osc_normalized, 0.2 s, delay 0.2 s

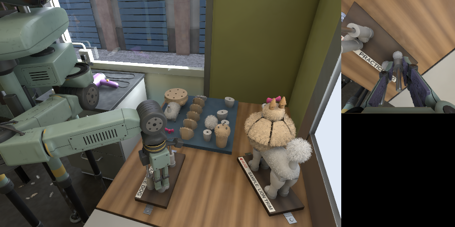R 505 -300 68, 0 -1 -100, 34 -94 0, 21. Base. Camera 538 -744 631, 3 82 -57, 99 -9 -7

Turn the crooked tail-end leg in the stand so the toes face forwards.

[0.000, 0.000, 0.000, 0.000, 0.000, 0.000, 0.48, 0.000, 0.000, 0.000]
